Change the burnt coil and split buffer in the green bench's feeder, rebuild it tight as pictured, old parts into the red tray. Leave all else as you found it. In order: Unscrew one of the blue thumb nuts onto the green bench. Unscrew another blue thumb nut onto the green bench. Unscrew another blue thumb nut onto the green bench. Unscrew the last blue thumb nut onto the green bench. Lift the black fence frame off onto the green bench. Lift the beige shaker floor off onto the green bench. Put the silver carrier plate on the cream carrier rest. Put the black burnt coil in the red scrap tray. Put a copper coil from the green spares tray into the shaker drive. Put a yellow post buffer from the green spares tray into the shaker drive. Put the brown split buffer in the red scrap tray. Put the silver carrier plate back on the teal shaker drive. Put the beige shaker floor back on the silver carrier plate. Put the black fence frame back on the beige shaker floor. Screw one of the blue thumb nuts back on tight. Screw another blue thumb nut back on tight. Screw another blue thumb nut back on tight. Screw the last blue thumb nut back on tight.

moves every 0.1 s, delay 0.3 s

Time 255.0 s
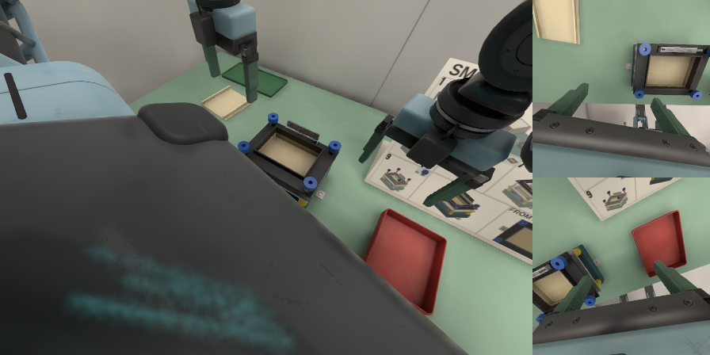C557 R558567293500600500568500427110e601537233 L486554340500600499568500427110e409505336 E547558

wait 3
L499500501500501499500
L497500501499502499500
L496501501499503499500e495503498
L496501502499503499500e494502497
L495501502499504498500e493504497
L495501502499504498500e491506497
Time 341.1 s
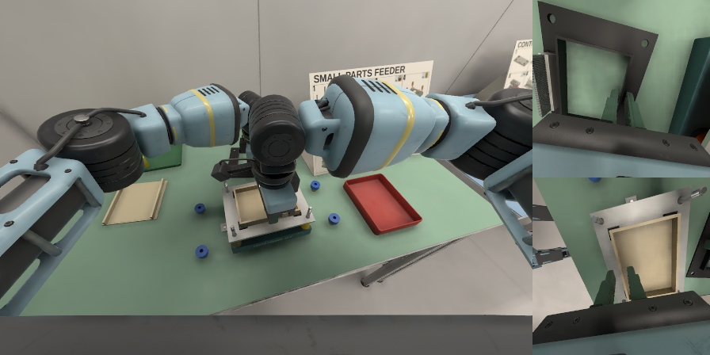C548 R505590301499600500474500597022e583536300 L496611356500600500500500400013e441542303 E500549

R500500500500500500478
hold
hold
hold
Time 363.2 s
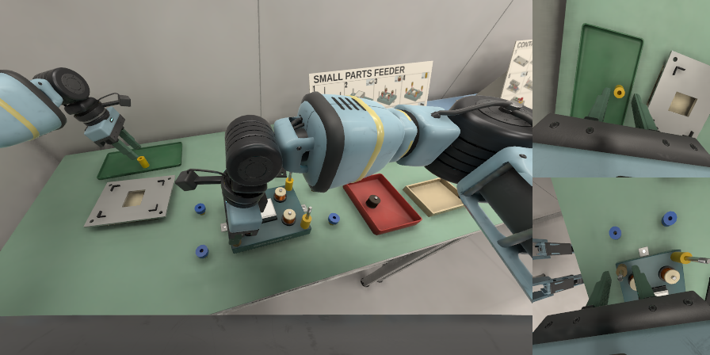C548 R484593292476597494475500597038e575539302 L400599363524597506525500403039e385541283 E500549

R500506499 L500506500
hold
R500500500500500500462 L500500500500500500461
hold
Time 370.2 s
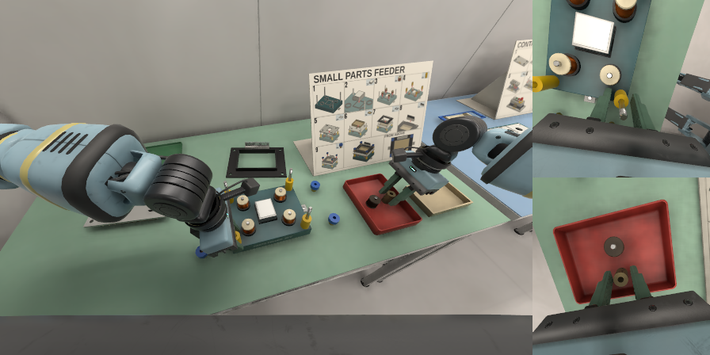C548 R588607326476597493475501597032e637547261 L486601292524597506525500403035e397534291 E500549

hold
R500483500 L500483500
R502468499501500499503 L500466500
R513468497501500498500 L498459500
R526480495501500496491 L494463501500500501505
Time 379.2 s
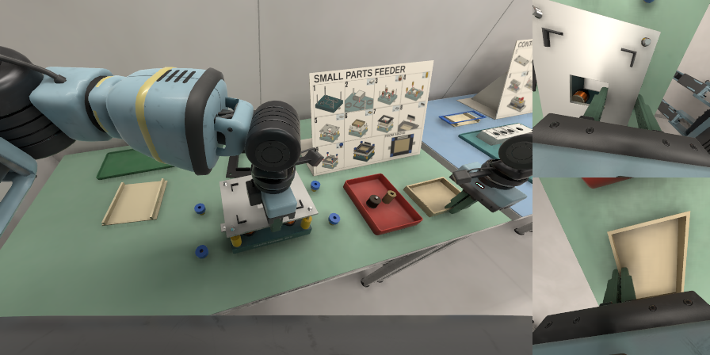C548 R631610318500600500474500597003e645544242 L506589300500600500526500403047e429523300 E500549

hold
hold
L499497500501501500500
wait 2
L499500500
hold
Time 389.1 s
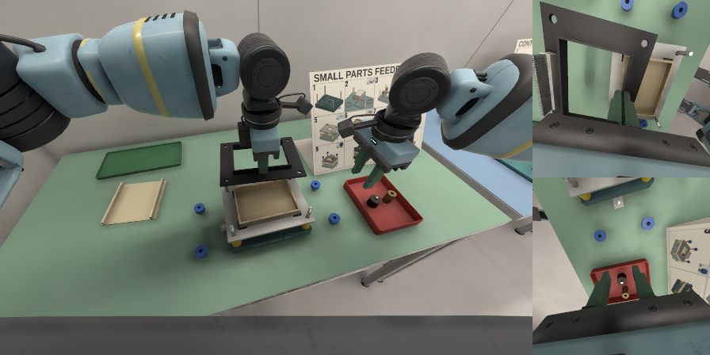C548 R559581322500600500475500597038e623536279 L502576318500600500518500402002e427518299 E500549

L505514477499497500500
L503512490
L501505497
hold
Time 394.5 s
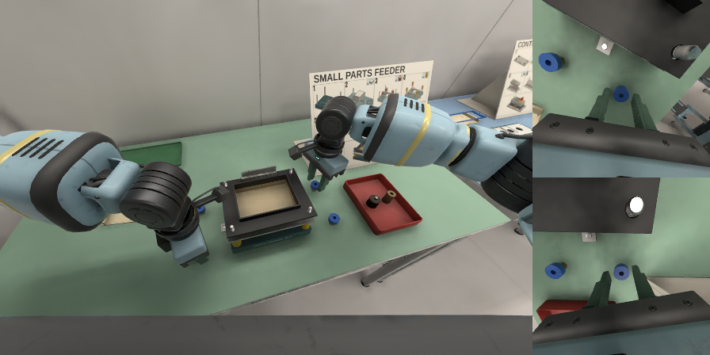C548 R539606337500600500452500587038e603547293 L466606287500600500548499412038e390533287 E500549

R500500500500500500462 L500500500500500500462
hold
hold
hold
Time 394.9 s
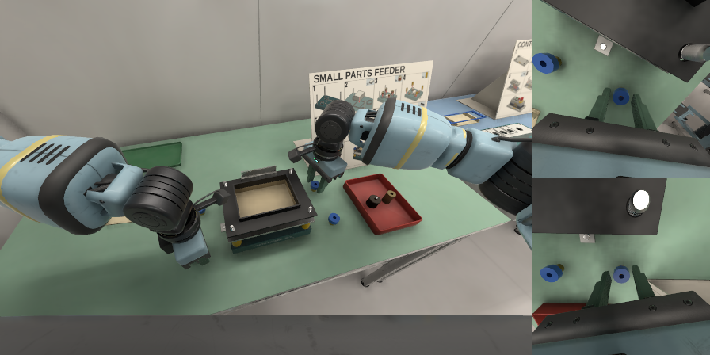C548 R539607337500600500452500587032e603548293 L466607287500600500548499412031e390533287 E500549

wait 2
R500495500500492500500 L500495500500489500500
R499489500500483500500 L501489500500476500500e499492499
R496478499500473500500 L503481501500464500500e502487500
R492468498500466500500 L506474502500457500500e504484501
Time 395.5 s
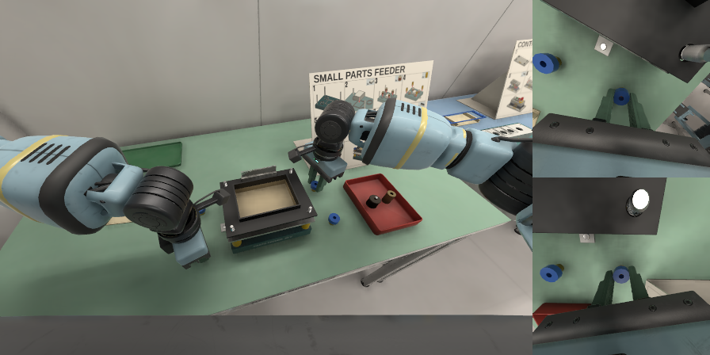C548 R539607337500600500450500587027e603547293 L466607287500600500550499413025e390533287 E500549

R486460497500466500500 L511466502500458500500e508481503
R480454497500470500500 L516458504500461499500e513474503
R478454495500473500500 L520456504500463499500
R477456495500474500500 L521457505500464500500
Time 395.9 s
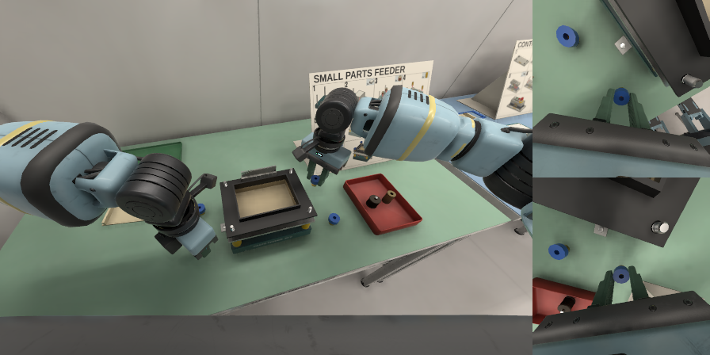C548 R536596336500600500419500559027e601541294 L467597288500600500588500452025e392526287 E500549

R473468494500468500500 L521466505500466500500
R470482494500461500500e476489507 L521475505500466499500
R477499495500459500500e483497505 L521487506500460499500
R487509498500461500500 L520496506500453499500e521485504
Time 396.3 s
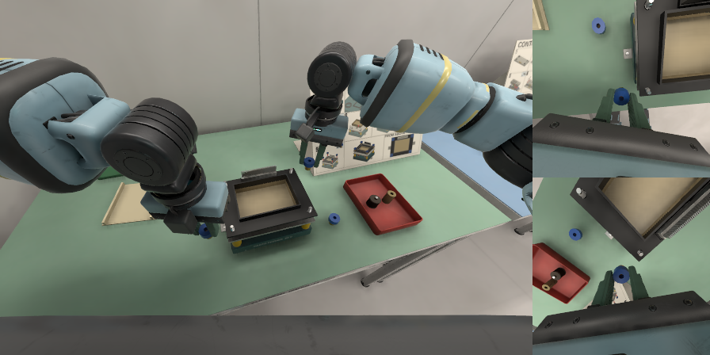C548 R527577334500600500402500521027e593533297 L476579290500600500600500504025e400515289 E500549

R496511499500476500500 L514506503500453499500e515489502
R500505500500491500500 L507510502500459499500e508492500
L501509501500475500500e503499501
L499504500e501501501
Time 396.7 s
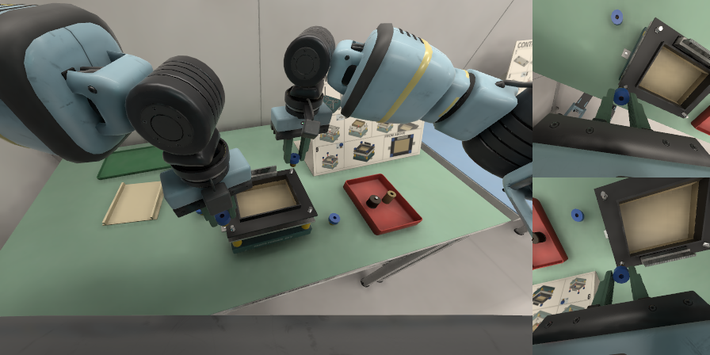C548 R518577332500600500407500464027e588533299 L484575292500600500579500562025e408509290 E500549

hold
hold
hold
hold
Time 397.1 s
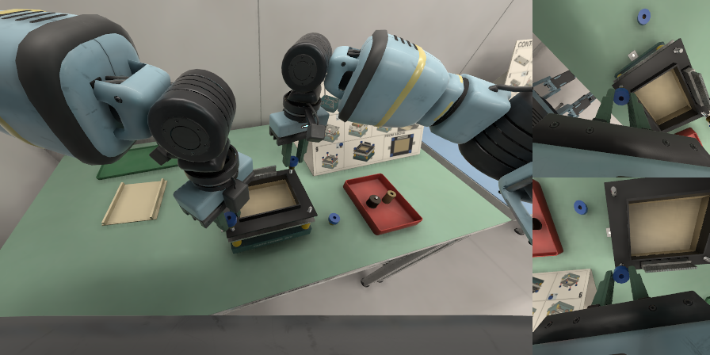C548 R518578332500600500408500461027e588533299 L485578292500600500556500583025e409508291 E500549

L500501500
R500502500 L501502500
R499505501 L501504500
R499506501 L501506500
R499505500 L500506500
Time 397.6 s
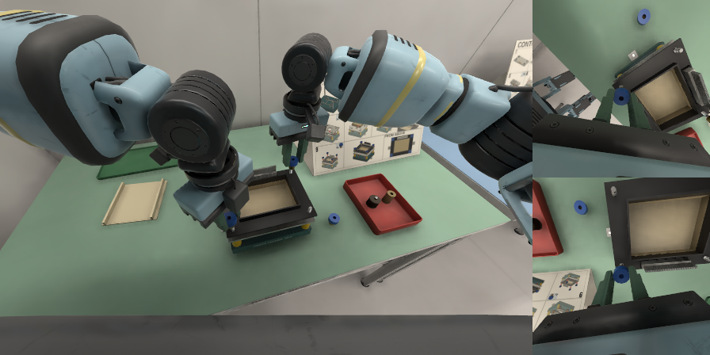C548 R518578332500600500408500462027e588534299 L485578292500600500557500582025e409508291 E500549

R500503500 L500503500
hold
R500500500
hold
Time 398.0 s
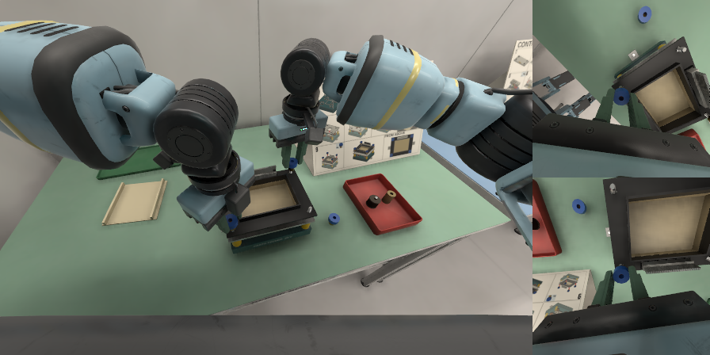C548 R518580333500600500408500462027e588535299 L485580292500600500557500582025e410510291 E500549

R500501500 L500501500
R500504500 L500503500
R500506500500503500500 L500506500500503500500
R500505500500519500500 L500505500500518500500
R499502500501536501500 L501502500501536499500
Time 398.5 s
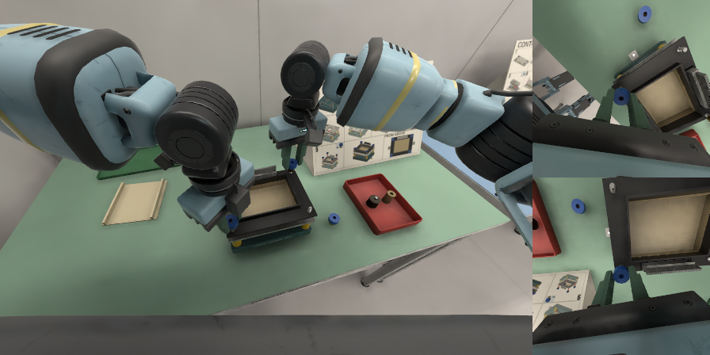C548 R518581333500600500408500462027e588535299 L486581292500600500557500582025e410510292 E500549

R500502500501548501500e501499500 L501502500501549500500e498509502
R500502501500555501500 L501502500501555500500
R500502500499557501500 L501502500500557500500
R500502500500557501500e500498500 L501502500500557500500e498510503
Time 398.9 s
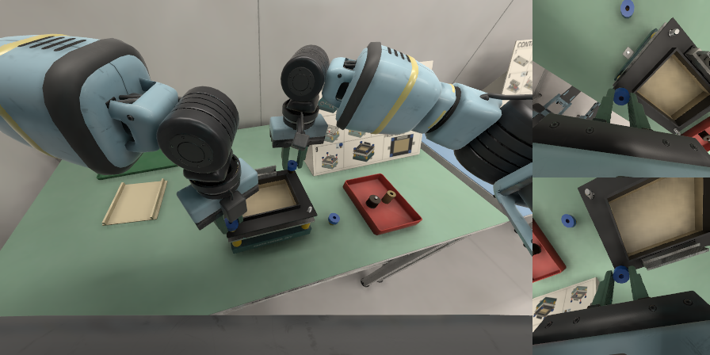C548 R518581333500600501400500506027e588535299 L486582292500600500587500549025e410513293 E500549

R500502500500557501500 L500502500500557501500
R500502500500557501500 L501502500500557501500
R500502500500557501500e500499500 L501502500500557501500e500509503
R500502500500557501500 L501502500500558501500
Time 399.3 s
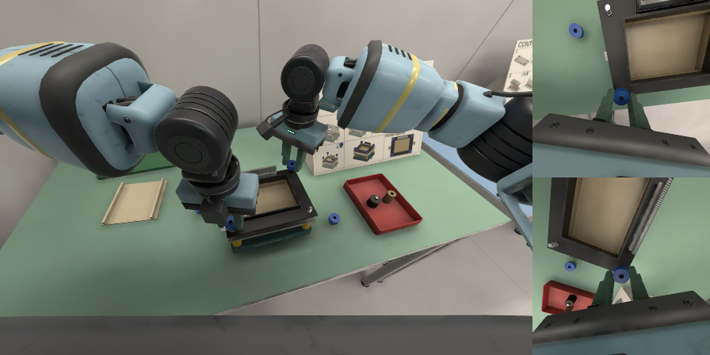C548 R518582333500600501438500578027e588535299 L486582292501600500595499468025e409517294 E500549

R501502500500557501500 L501502500500558501500
R501502500500557501500e501498500 L501502500501557501500e501509502
R501502500499557501500 L501502500501557501500
R500502499499557501500 L501502500501558501500
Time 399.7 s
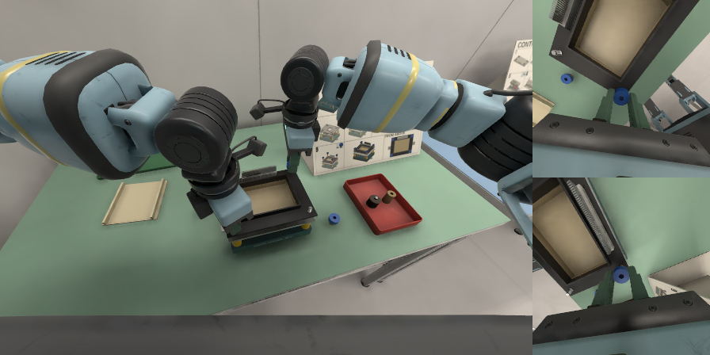C548 R518582333500600501517499598027e588535299 L486582292501600500539499408025e408521295 E500549

R500502499499557500500e500498500 L501502500501558501500e501506501
R500501499499557500500 L501502500501557501500
R500501499499557501500 L501502500501557501500
R500501499499557501500e502498499 L501502500501558501500
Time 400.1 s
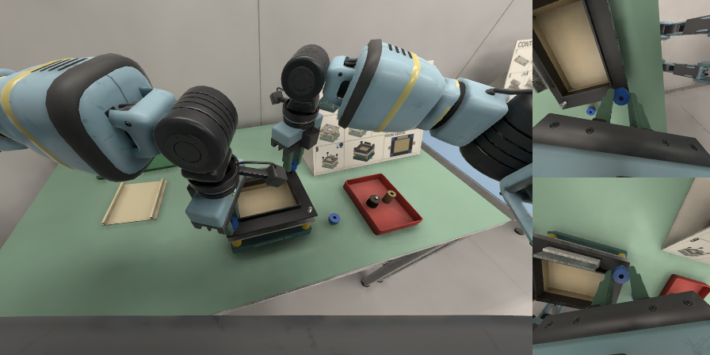C548 R518582333500600501585500553027e588533299 L485582292501600500457500409025e408524295 E500549

R500501499500557501500 L501502500501558501500
R500501499500557501500 L501502500500558501500e501507502
R499501499499556501500e501496499 L501502500500557501500
R499501499499556501500 L501502500500557501500
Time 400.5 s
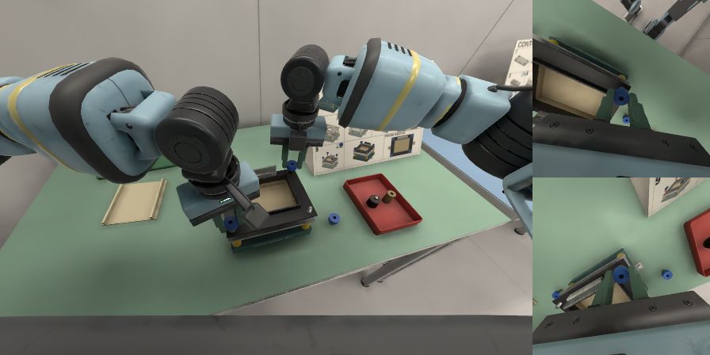C548 R518582333500600501596500471027e588532299 L485582292500600500404500471025e408528296 E500549

R499501499500557501500 L501502500500557501500
R499501499500556501500 L501502500500557501500e501507502
R499501499500552501500e502497499 L501502500500553501500
R499501499500541501514 L500502500500542501514
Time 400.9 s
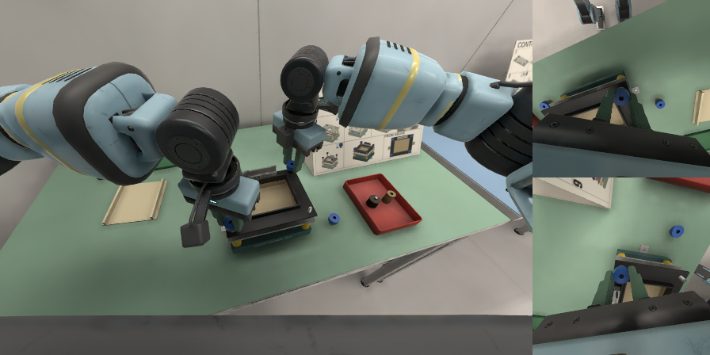C548 R519582333501600500542500409027e588531299 L485582292500600500415500552025e408531297 E500549

R499500500500507501508 L500501500500508500509
R500499500500472500500 L500500500500473500500
R500498500501451500500e501501500 L501498500500451500500e500492499
R500500500501443500500 L500499500500443500500
